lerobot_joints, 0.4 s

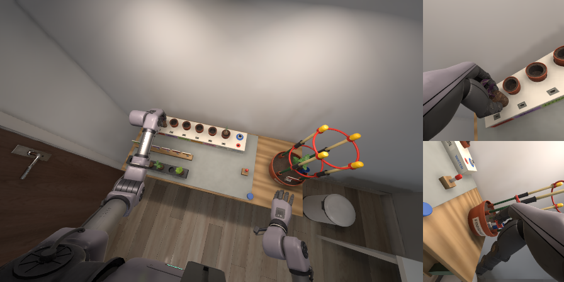R joints -43 22 133 150 47 -160, 281 -314 171, 24 -51 -83, 97 11 21, 96, tips 15 -12 123, 26 105 124, 5 106 125, -16 106 122, -40 102 103. L joints 19 17 78 16 -61 2, 586 409 173, 0 -1 -100, -100 -9 0, 24, tips 15 -25 125, 22 -64 126, 5 -63 126, -12 -58 122, -31 -59 109. Torso joints 674. Base. Camera 217 14 923, 38 9 -92, 23 -97 0
{"right_j1.pos": -42.8, "right_j2.pos": 21.7, "right_j3.pos": 133.0, "right_j4.pos": 149.9, "right_j5.pos": 47.0, "right_j6.pos": -160.1, "right_grip.pos": 100, "right_thumb_x.pos": 15.0, "right_thumb_y.pos": -12.1, "right_thumb_z.pos": 123.1, "right_index_x.pos": 25.9, "right_index_y.pos": 105.4, "right_index_z.pos": 124.4, "right_middle_x.pos": 5.0, "right_middle_y.pos": 106.3, "right_middle_z.pos": 125.3, "right_ring_x.pos": -16.1, "right_ring_y.pos": 106.2, "right_ring_z.pos": 121.7, "right_little_x.pos": -39.7, "right_little_y.pos": 102.0, "right_little_z.pos": 103.2, "left_j1.pos": 19.2, "left_j2.pos": 17.2, "left_j3.pos": 77.7, "left_j4.pos": 15.6, "left_j5.pos": -60.7, "left_j6.pos": 1.7, "left_grip.pos": 25, "left_thumb_x.pos": 14.6, "left_thumb_y.pos": -24.9, "left_thumb_z.pos": 124.5, "left_index_x.pos": 22.0, "left_index_y.pos": -64.3, "left_index_z.pos": 125.8, "left_middle_x.pos": 5.0, "left_middle_y.pos": -63.2, "left_middle_z.pos": 125.9, "left_ring_x.pos": -11.7, "left_ring_y.pos": -57.6, "left_ring_z.pos": 121.8, "left_little_x.pos": -30.6, "left_little_y.pos": -59.0, "left_little_z.pos": 109.3, "t1.pos": 674.3, "forward.pos": 0.0, "left.pos": 0.0, "turn_left.pos": 0.0}

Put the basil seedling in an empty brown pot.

{"right_j1.pos": -42.9, "right_j2.pos": 21.8, "right_j3.pos": 133.0, "right_j4.pos": 150.0, "right_j5.pos": 47.1, "right_j6.pos": -160.1, "right_grip.pos": 100, "right_thumb_x.pos": 15.0, "right_thumb_y.pos": -12.0, "right_thumb_z.pos": 123.1, "right_index_x.pos": 25.9, "right_index_y.pos": 105.4, "right_index_z.pos": 124.4, "right_middle_x.pos": 5.0, "right_middle_y.pos": 106.3, "right_middle_z.pos": 125.3, "right_ring_x.pos": -16.1, "right_ring_y.pos": 106.2, "right_ring_z.pos": 121.8, "right_little_x.pos": -39.7, "right_little_y.pos": 102.0, "right_little_z.pos": 103.2, "left_j1.pos": 28.7, "left_j2.pos": 12.2, "left_j3.pos": 62.9, "left_j4.pos": 14.7, "left_j5.pos": -55.2, "left_j6.pos": -6.4, "left_grip.pos": 9, "left_thumb_x.pos": 15.0, "left_thumb_y.pos": -32.1, "left_thumb_z.pos": 123.3, "left_index_x.pos": 22.1, "left_index_y.pos": -60.9, "left_index_z.pos": 125.0, "left_middle_x.pos": 5.0, "left_middle_y.pos": -58.2, "left_middle_z.pos": 123.9, "left_ring_x.pos": -11.8, "left_ring_y.pos": -57.5, "left_ring_z.pos": 121.8, "left_little_x.pos": -30.8, "left_little_y.pos": -58.9, "left_little_z.pos": 109.3, "t1.pos": 674.3, "forward.pos": -0.1, "left.pos": -0.2, "turn_left.pos": 0.0}
